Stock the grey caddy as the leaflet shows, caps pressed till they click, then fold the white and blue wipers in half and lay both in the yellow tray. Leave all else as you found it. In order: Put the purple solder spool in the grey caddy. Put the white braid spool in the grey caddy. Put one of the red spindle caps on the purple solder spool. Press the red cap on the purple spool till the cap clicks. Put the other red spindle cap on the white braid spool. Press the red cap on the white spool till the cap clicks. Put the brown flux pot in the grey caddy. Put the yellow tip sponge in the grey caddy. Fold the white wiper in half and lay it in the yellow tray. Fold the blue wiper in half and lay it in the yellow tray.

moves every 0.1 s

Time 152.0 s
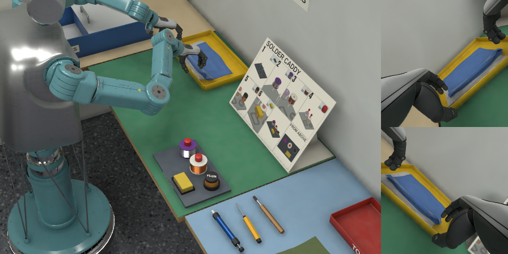C542 R498845723513599507588485545048t515516625i521579625m504579625e465816638 L475845768513599507412515455053t515487625i521419626m504419626e383797787

R466468475i500508500e508494481 L460468486
R466467475 L460468486
R469470476 L463470488
R476475480499500501500 L470475490e485484508
R482482486 L478482492e489488506
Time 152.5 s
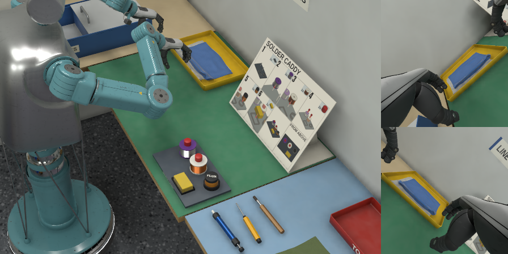C542 R483831712513599507588485545060t515510625i521584625m504585625e469814630 L457831762513599507412515455059t515490624i521416626m504416625e372789794

R490491493 L488491496
R497497498
hold
hold
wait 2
R500500501
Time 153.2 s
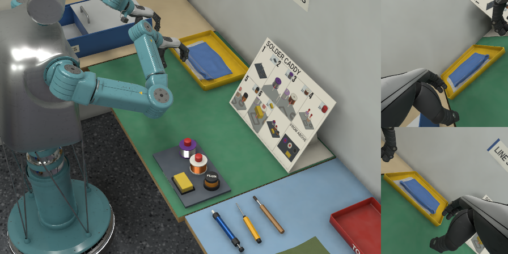C542 R481829710513599506588486545060t515510625i521584625m504585625e469813630 L454829761512599507412514455059t515490624i521416626m504416625e370788794

R500499501
hold
hold
hold
hold
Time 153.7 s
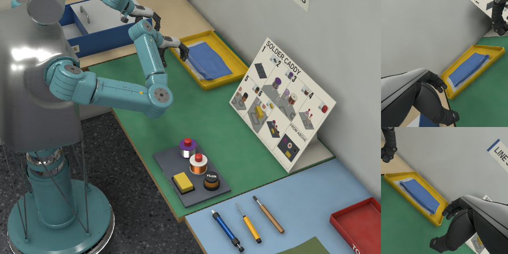C542 R481828710513599506588486545060t515510625i521584625m504585625e469813630 L454829761512599507412514455059t515490624i521416626m504416625e370788794

hold
hold
hold
hold
hold
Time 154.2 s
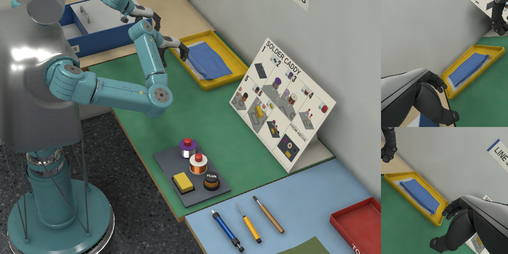C542 R481829710513599506588486545060t515510625i521584625m504585625e469813630 L454829761512599507412514455059t515490624i521416626m504416625e370788794

done
